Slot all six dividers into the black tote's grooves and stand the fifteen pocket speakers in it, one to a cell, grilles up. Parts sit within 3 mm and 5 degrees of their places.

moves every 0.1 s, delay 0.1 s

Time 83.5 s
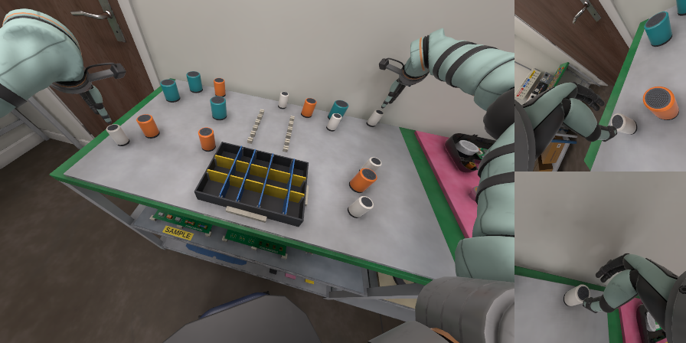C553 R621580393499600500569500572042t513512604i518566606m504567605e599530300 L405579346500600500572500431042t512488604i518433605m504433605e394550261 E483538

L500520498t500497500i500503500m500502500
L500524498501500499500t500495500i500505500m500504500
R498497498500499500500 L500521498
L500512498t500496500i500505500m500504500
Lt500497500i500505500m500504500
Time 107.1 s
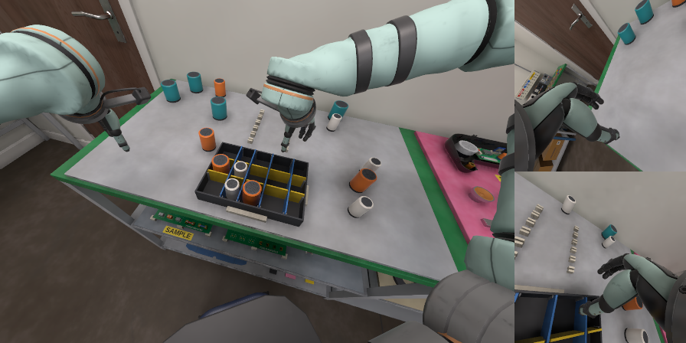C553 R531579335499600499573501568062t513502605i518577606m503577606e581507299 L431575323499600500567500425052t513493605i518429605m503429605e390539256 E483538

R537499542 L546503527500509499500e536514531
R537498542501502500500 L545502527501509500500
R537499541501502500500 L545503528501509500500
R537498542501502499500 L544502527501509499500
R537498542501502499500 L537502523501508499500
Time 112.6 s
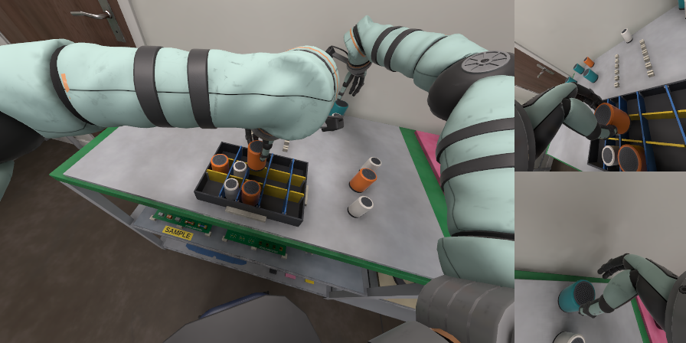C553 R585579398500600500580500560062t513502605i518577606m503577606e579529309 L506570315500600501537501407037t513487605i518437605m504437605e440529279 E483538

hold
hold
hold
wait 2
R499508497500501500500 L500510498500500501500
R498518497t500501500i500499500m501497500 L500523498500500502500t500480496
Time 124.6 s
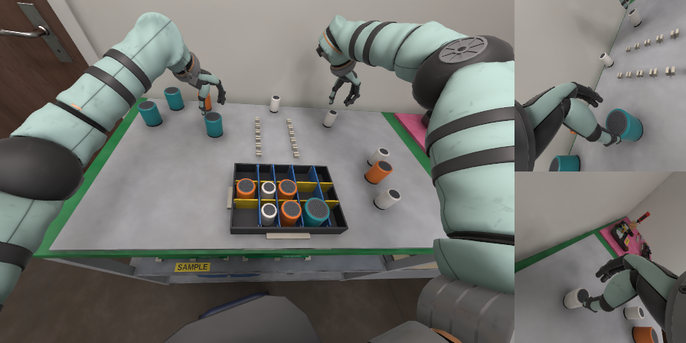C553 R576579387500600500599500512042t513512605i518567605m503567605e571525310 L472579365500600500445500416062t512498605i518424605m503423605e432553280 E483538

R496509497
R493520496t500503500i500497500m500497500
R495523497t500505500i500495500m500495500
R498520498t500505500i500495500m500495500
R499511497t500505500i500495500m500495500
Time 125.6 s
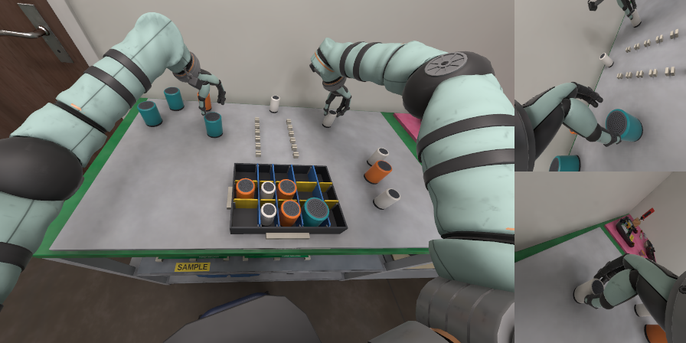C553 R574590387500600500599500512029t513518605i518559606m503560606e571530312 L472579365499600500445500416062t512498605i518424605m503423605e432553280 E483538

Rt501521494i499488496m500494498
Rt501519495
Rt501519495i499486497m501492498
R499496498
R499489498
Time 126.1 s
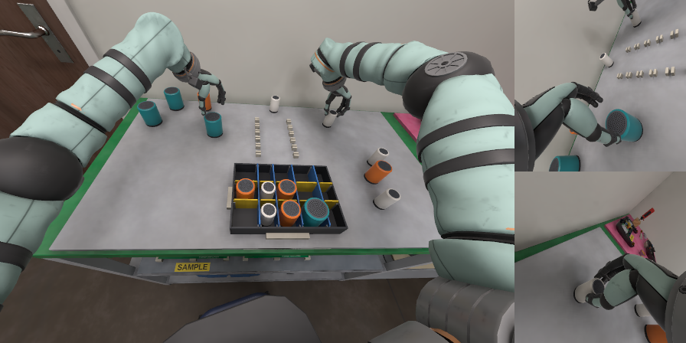C553 R574590386500600500599500512027t513519604i518558605m503559605e571530312 L472579365499600500445500416062t512498605i518424605m503423605e432553280 E483538

R499480496
R496470488
R493464478
R488472464
R484484453
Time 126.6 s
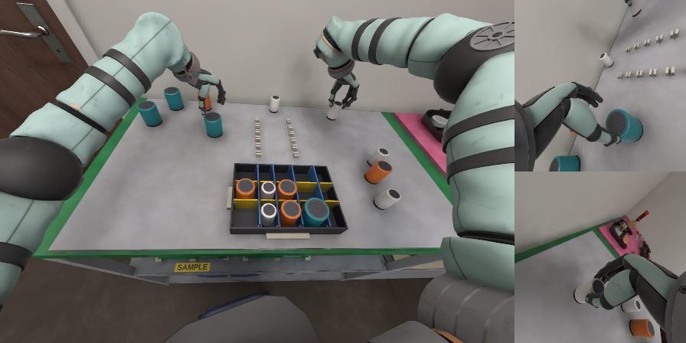C553 R572578380500600501599500512027t513519605i517558606m504559605e574521308 L472579364499600500445500416062t512498605i518424605m503423605e432553280 E483538

R482492448
R481496447
R481498446
R481499446
R481498446
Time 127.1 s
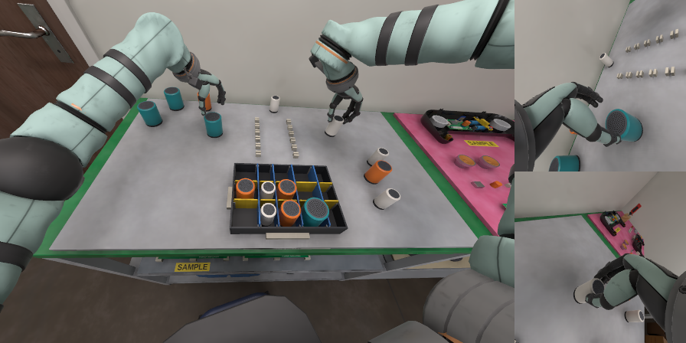C553 R561575350500600501599500513027t513519605i517558606m504559605e588508296 L472579365500600500445500416062t512498605i518424605m503423605e432553280 E483538

R481498447
R481498447
R482498448
R484498455
R487498465
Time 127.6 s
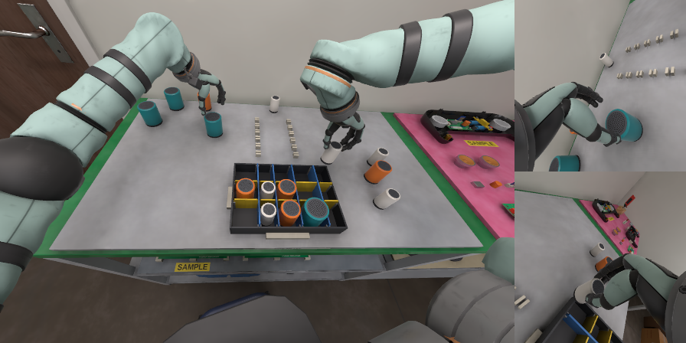C553 R553575325500600501599500513027t513519605i517558606m504559605e592505292 L472579365500600500445500416062t512498605i518424605m503423605e432553280 E483538

R493498480
hold
R499499498
hold
hold
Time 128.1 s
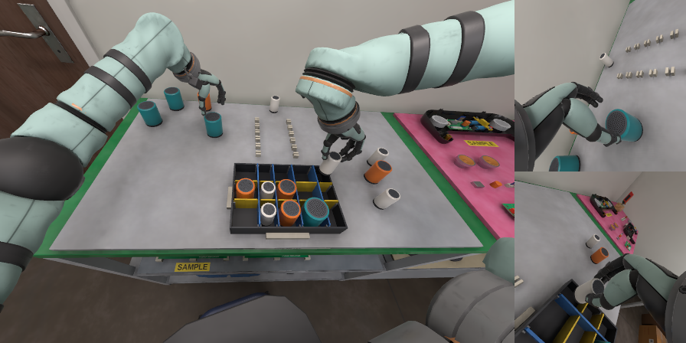C553 R550575318500600500599500512027t513519605i517558606m504559605e591505292 L472579365499600500445500416062t512498605i518424605m503423605e432553280 E483538

hold
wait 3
Rt503520495i500487496 Le500493500
Le496486500
Le496484500
Le498484500
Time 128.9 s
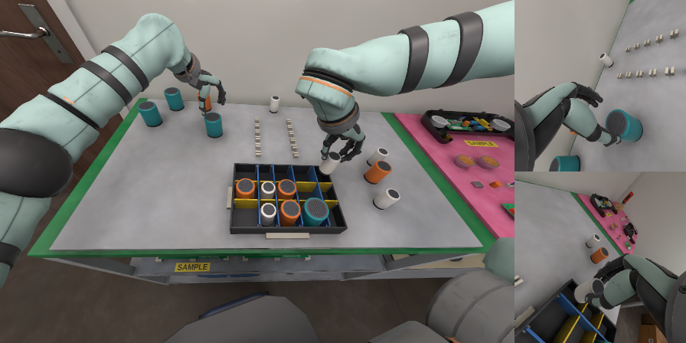C553 R550575318500600500599500512027t514519605i518558606m504559605e591505292 L472579365499600500445500416062t512498605i518424605m503423605e430550280 E483538

Le499484499
Le501488500
L499498498
hold
hold
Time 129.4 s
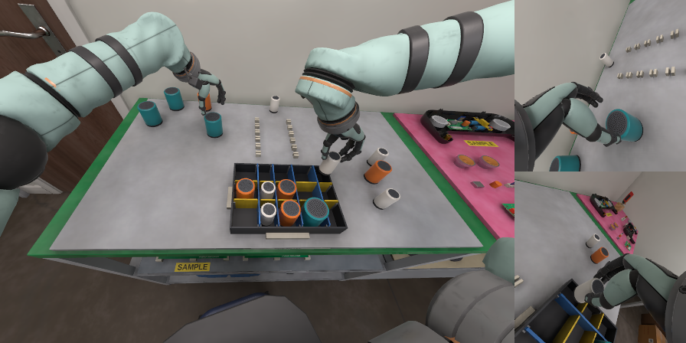C553 R550575318500600500599500512026t514519605i518558606m504559605e591505292 L472579365499600500445500416062t512498605i518424605m503423605e428543279 E483538

L499500498
R500501499 L498509496
R499507500499500500500 L497518495500500499500t500499500i500503500m500503500
R499519500 L497522497t500497500i500505500m500505500
R499529499 L498521498
R500525499 L500512498t500496500i500505500m500505500
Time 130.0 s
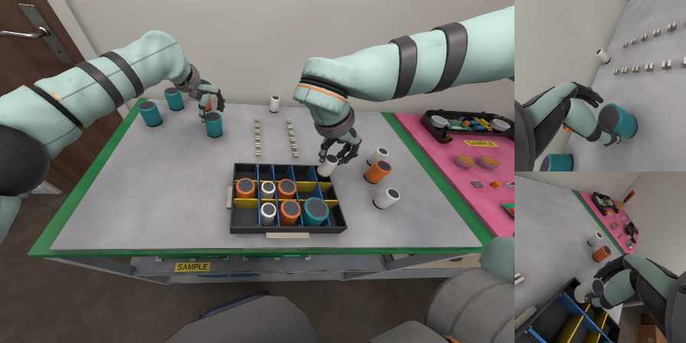C553 R550580319500600499599500512026t514519605i518558606m504559605e590507294 L471586364500600500445500416058t512497605i518426605m503426605e426547279 E483538

R500516499t500515496i499491497m500495498 Lt500497500i500505500m500505500
R500507498t500505499i500497499m500498499 Lt500496500i500505500m500505500
R499502498t500499500i500501500m500501500 Lt500501500i499500500m500505500
Rt500499500i500501500m500501500 Li500499500m500502500
Rt500499500i500502500m500502500 L499498498t501493500i500504500
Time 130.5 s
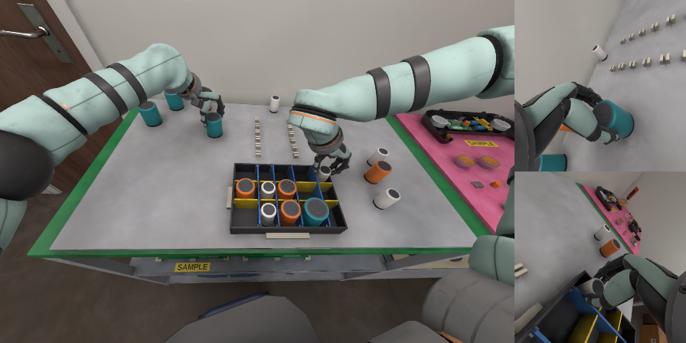C553 R550589319500600499599500512029t514518605i519559605m504559605e589511298 L471590364500600500445500416050t512494605i518431605m503432606e426549279 E483538

Rt500498500i500502500m500503500 Lt501484499i500510499m500503499
R500497498t500495500i500506500m500505500 Lt501478497i499513498m500506498
R500489498t500494500i500506500m500506500 Lt501481498
R499480501t499496500i499505500m500504500 L500496498t501480497i499514498m500508498
R496475511500495500500 L500489498i500514498
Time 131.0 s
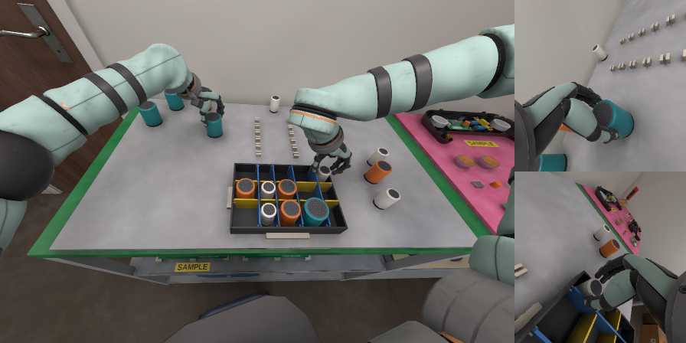C553 R551587318500600499599500512039t513513605i519565606m504565606e590511297 L471590364500600500445500416047t512492605i517432605m503433605e426549279 E483538

R492476522500489500500t499500500 L500480497
R489485532501485500500 L501467493
R487494537501483500500 L503459486500501500500e496477498
R487498540501482500500 L509462473500502500500
R487499540501481500500 L514472459500504500500
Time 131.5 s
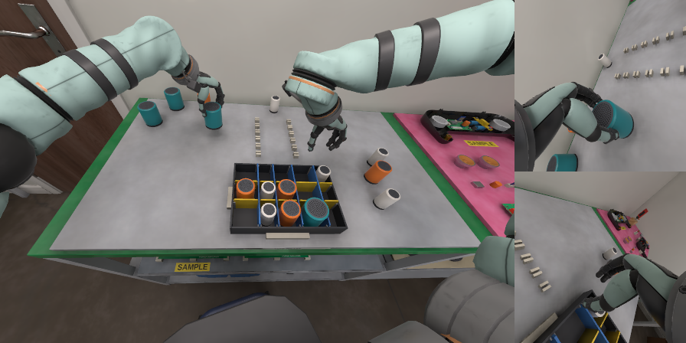C553 R546579332500600499595501532043t513512605i518567606m503567606e586506296 L472577362500600500445500417047t512492604i518432605m503433605e424542278 E483538

R486499540501481500500 L517485450499505500500
R486499540501481500500 L519493447499505500500
R487499541501481501500 L519498446499505500500
R487499541501481501500 L519499446499506499500
R487499540501481501500 L520498447499506499500e488492492
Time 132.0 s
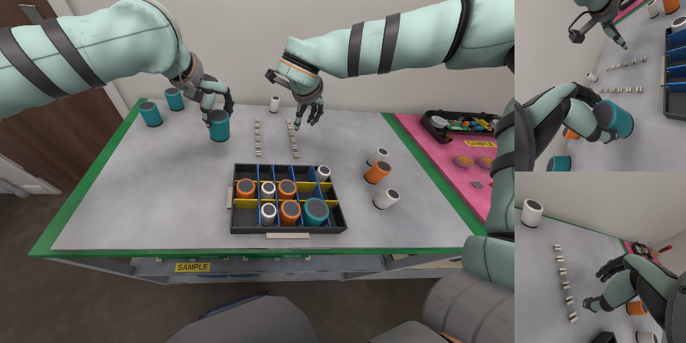C553 R539579355500600498578501563042t512512605i518567606m504567606e579510301 L482570337500600501438500421047t512492604i518433605m503433605e411535272 E483538

R487499540501481501500 L520498447499505500500e492489493
R487499541501481500500 L519498446499505500500e494490494
R486499540502481500500 L519498446499506500500e498491496
R486500540502481501500 L520499447499506500500e502490498
R487499541501481501500 L519498448499505500500
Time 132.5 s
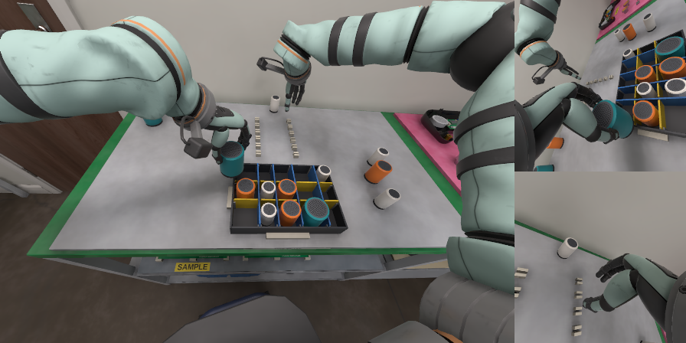C553 R531579378501600498551501586042t512512605i518567606m504567606e572516307 L493570308500600501431501428047t512492604i518433605m503433605e406529267 E483538

R487500541501481501500 L517498455499504500500
R487500539501482501500 L513498465499504500500
R488499533501484501500 L507499479
R491500526502488501500
R495500513502493500500
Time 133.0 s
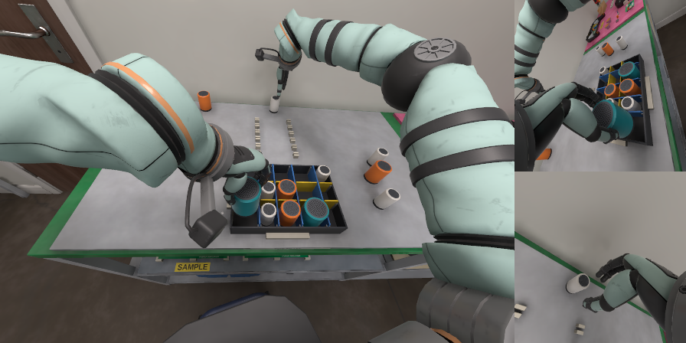C553 R524579400500600498520502598042t512512605i518567606m504567606e559529313 L500570288500600500426500433047t512492604i518433605m503433605e409523267 E483538

hold
hold
hold
R500499498
hold
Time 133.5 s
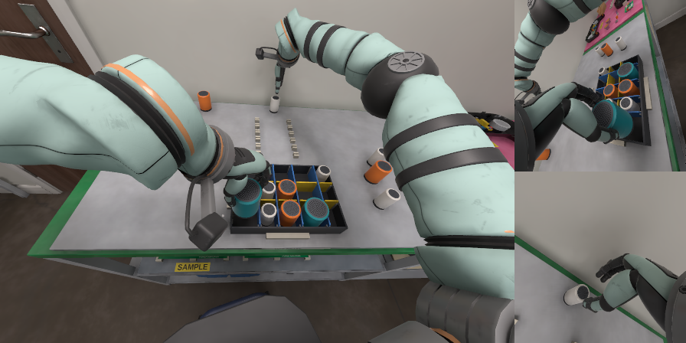C553 R523579404500600499514501599042t512512605i518567606m504567606e555532314 L501570288500600500426500433047t512492604i518433605m503433605e409523267 E483538

hold
hold
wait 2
R500498496
R500497496
hold
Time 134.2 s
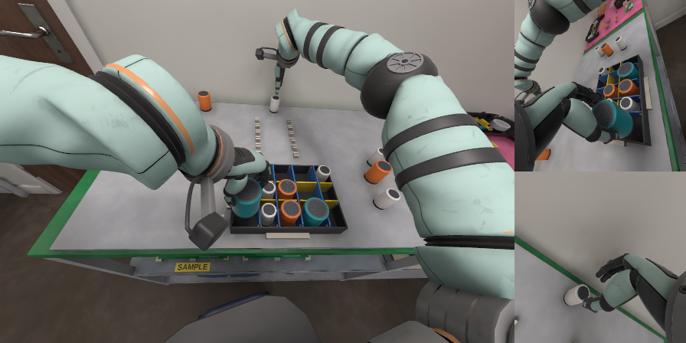C553 R523579403500600499514500599042t512512605i518567606m504567606e555532314 L501570288500600500426500433047t512492604i518433605m503433605e409523267 E483538

R501498497
hold
hold
R500509498 L500510499500500499500
R500520498t500503500i500497500m500497500 L501523500499500498500
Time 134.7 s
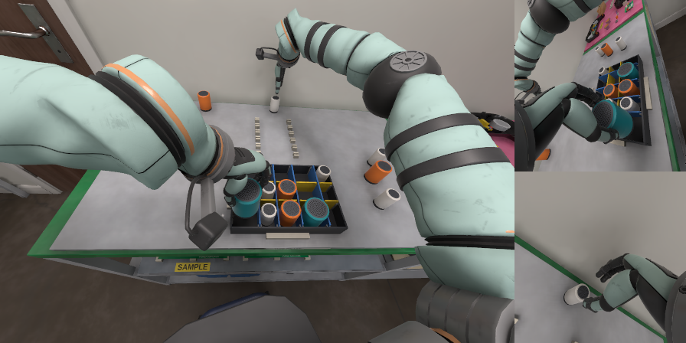C553 R523579403500600499514500599042t512512605i518567606m504567606e556532314 L501570288500600500426500433047t512492604i518433605m503433605e409523267 E483538

R500525499t500505500i500495500m500495500 L501532500
R500522499t500505500i500495500m500495500 L500534500
R500512497t500505500i500494500m500494500 L500526498
Rt500505500i500494500m500494500 L500516497t500485499i499510499m501505500
R500497497t500505500i500494500m500494500 L499508498t500495500i500504500m500502500
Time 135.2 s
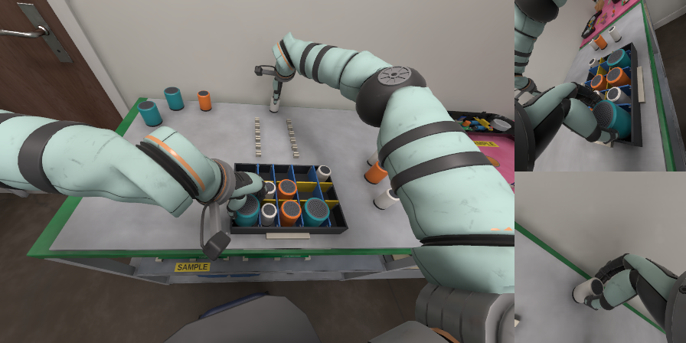C553 R523590403500600499514501599032t513516605i518561606m504561606e556537314 L501586288502600499426500433047t512492604i518433605m503433605e409535270 E483538

Rt500500499i500499500m500497500 L499503499t500501500i500499500m500499500
Rt501509498i500495499m500498499 Lt500501500i500499500
Rt501517496i500491497m500496498 Lt500501500i500498500m500498500
Rt502522494i499487496m500494497 Lt500502500i500498500m500497500
L500496499t500505500i500493500m500493500
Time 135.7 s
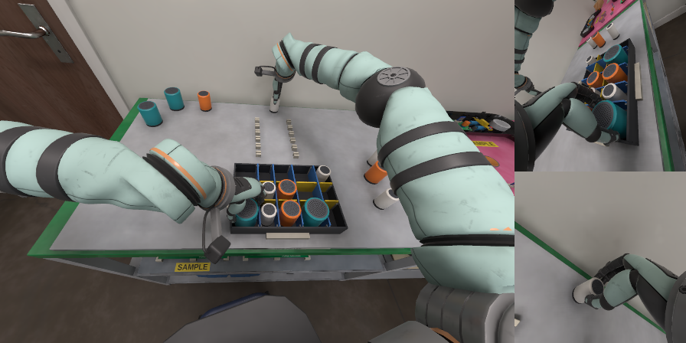C553 R523590404500600499514500599027t513518605i518558605m503558605e556537315 L501589288502600499426500433052t512495604i518430605m503431605e409537271 E483538

Ri499487496 L500488498t501505500m500492500
R500496497m501493498 L498480499t501502500
R500489497 L487478506500496500500
R500480495 L474480513500491500500t500499500
R498470487501501501500 L462487518500488500500
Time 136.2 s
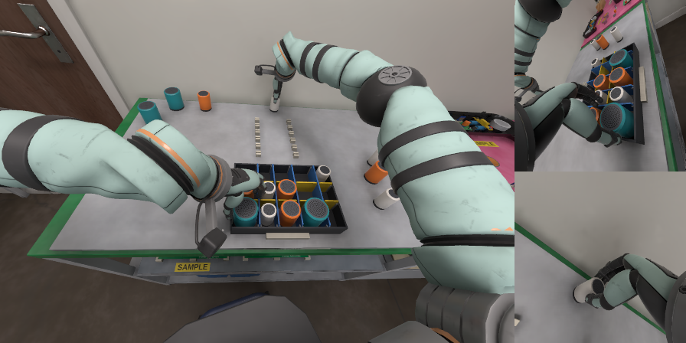C553 R523589404500600499514501599027t513519604i517558605m504558605e556536314 L498582290502600499427500431063t513499605i518424605m503423605e407532269 E483538

R496465476500502501500 L455494521500486500500
R495472461500504500500 L454498522500485501500
R494484448500505500500 L454499523501485501500
R494493443499505500500 L454499524501485501500
R493497442499505500500t500519495i500491498m500491497 L453499524500485501500
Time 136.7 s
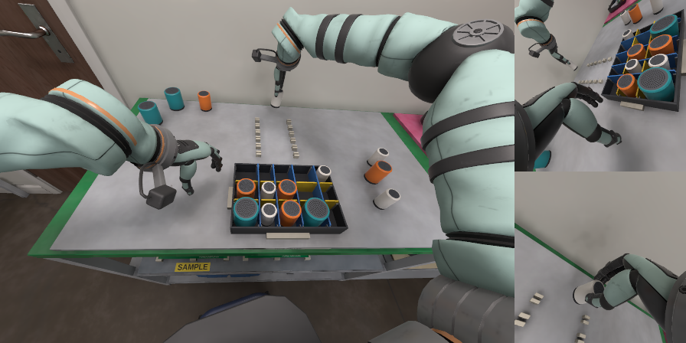C553 R521576388499600501519499598025t513519604i517556605m504559606e568521309 L475579302502600499447500415062t513498605i518424605m503423605e392531256 E483538

R492499443499505500500 L454499523500485501500
R492499443499505499500 L454498523501485501500
R493498442499505499500 L454498524501485501500
R493498442498505500500 L454499523500485501500
R493499443498505500500 L455499523500485501500
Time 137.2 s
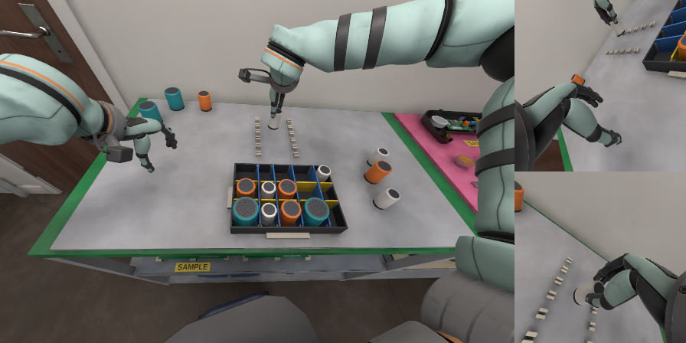C553 R517575357500600501528499596025t513519604i518555605m503559606e577510302 L450579315502600500473500404062t513498605i518424605m503423605e384532246 E483538

R492499443499505500500 L455498524501485501500
R492499442499505500500 L454498524501485501500
R493499444499505500500 L454499523500486501500
R494498452499504499500 L455499523500486501500
R495498463499503499500 L457498523501485501500
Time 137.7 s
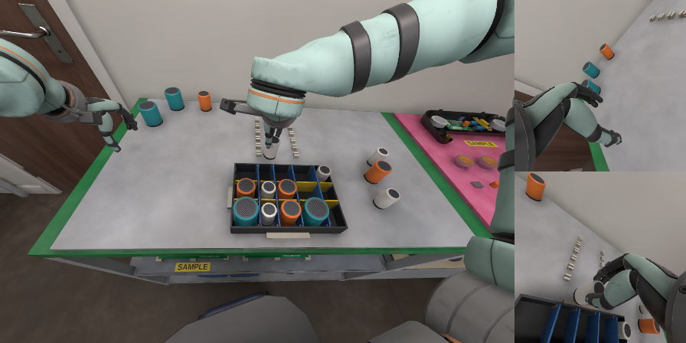C553 R513576325499600501537499593025t513519604i518555605m503559606e573502298 L421579330501600499504499400062t513498605i518424605m503423605e382534243 E483538

R497499478499502500500 L463498520501487501500
L472498515501491501500
Rt500516496i499493498 L486498508501495501500
Rt500513497i499495499m501492497 L497498502
hold
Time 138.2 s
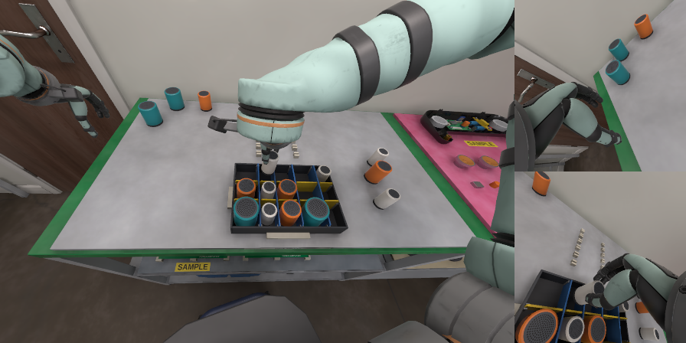C553 R512576317500600500539500592025t513519604i518555605m503559606e572501298 L406579338500600500521500402062t513498605i518424605m503423605e383535245 E483538

hold
Rm500492497
hold
hold
hold
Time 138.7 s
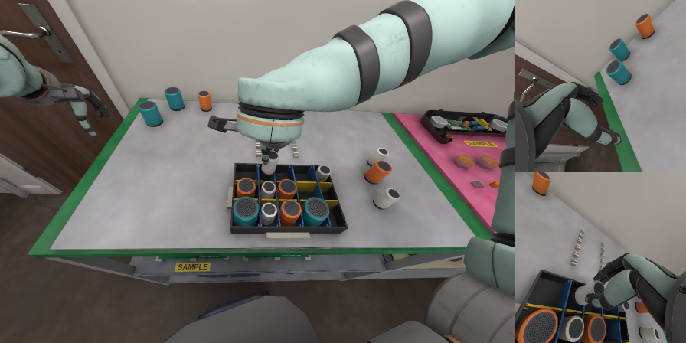C553 R512576317500600500539500592026t513519604i517556605m503559606e571501298 L406579338500600500521500402062t513498605i518424605m503423605e383535245 E483538

hold
R501499500 L502498500
hold
hold
hold
R499500501500500498500
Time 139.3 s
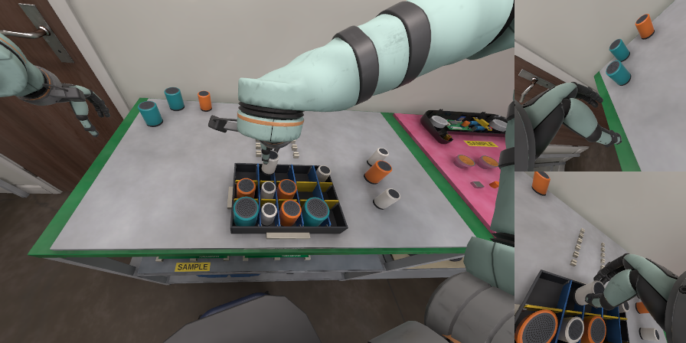C553 R512576317500600500539500592026t513519604i517556605m503559606e571501298 L406579338500600500521500402062t513498605i518424605m503423605e383535245 E483538

R497505503500500497500
R497518502
R499529500
R501526499t500515497
R501516499t500512498m501493498
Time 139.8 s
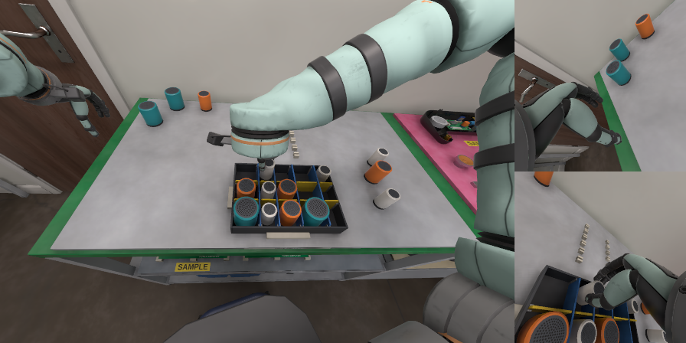C553 R511585318503600500539499592026t513519604i517556605m503559606e567505302 L406579338500600500521500402062t513498605i518424605m503423605e383535245 E483538

R501508499t500504499i500498499m500498499
R501503499t500499500i500501500m500501500
Rt500499500i500502500m500501500
Rt500499500i500502500m500502500
Rt500498500i500503500m500503500
R501497499t500495500i500507500m500506500
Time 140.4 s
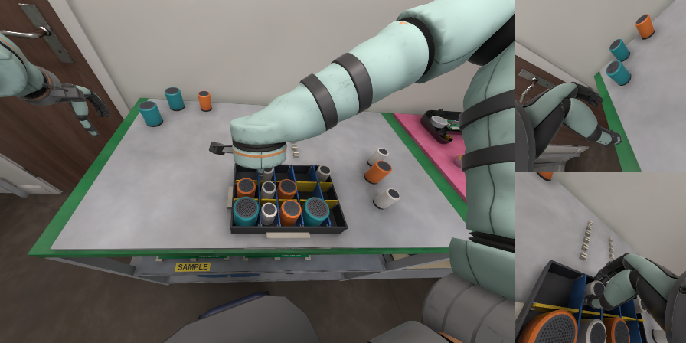C553 R511589318502600500539499592030t513517605i518558605m503561606e565507304 L406579338500600500521500402062t513498605i518424605m503423605e383535245 E483538

R501489499t500494500i500508501
R502480501t500499499i500503500m500501499 L501498499
R505476509500501500500t500496500i500506500m500504500
R509478520500502500500t500495500i500507500m500506500
R514487531500502500500t500494500
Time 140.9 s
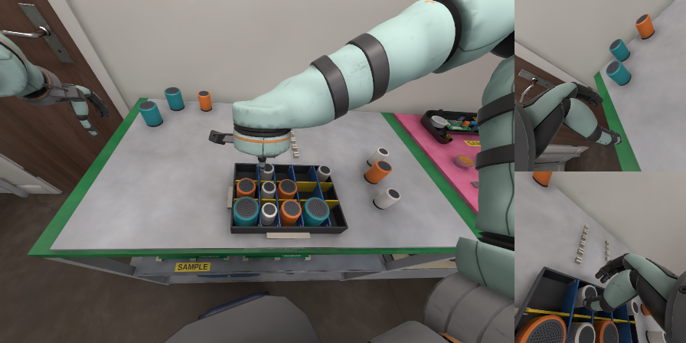C553 R512582320502600500540499592040t513513604i518565605m503566605e568504301 L406579338500600500521500402062t513498605i518424605m503423605e383535245 E483538

R517494539500502501500
R518498541501503501500
R519499541501503501500
R519499541501503501500
R518499540
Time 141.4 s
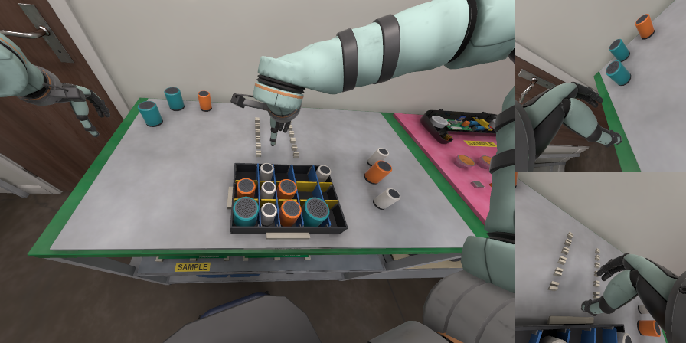C553 R520579341501600499544500590052t513507604i518571606m503572606e577507300 L406579338500600500521500402062t513498605i518424605m503423605e383535245 E483538

R514500533501502501500
R511499524
R506499513501501500500
hold
hold
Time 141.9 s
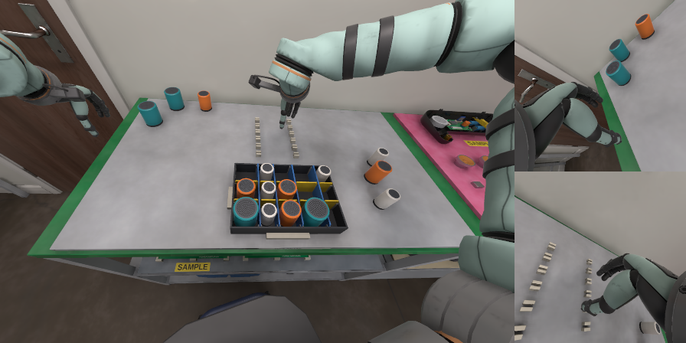C553 R527579357500600500547501588052t513507604i518571606m503572606e579511302 L406579338500600500521500402062t513498605i518424605m503423605e383535245 E483538

hold
B500500497
B500502487
B500504472
R501498499 B500507458
